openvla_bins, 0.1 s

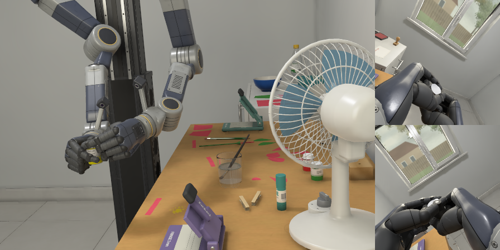R -201 79 1048, 60 35 -72, -76 -3 -65, 1, tips 22 33 122, 18 52 122, 6 47 61, -10 43 56, -22 42 51. L -227 49 1052, -92 38 -10, -15 -10 98, 3, tips 17 -31 123, 18 -50 121, 6 -48 63, -10 -43 56, -22 -42 51. Camera 462, -8 -97 -22

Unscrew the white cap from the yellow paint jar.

128 128 127 128 136 130 0 128 128 128 128 128 128 128 128 128 128 128 128 128 128 128 129 128 128 128 121 126 0 128 128 128 128 128 128 128 128 128 128 128 128 128 128 128
